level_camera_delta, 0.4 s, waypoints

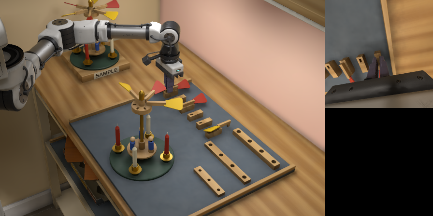R 43 925 1345, 1 100 0, -53 1 85, 7. Base. Camera 973, 1 60 80, 100 -2 0

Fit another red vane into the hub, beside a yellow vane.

R496474496500496500493 B500500500
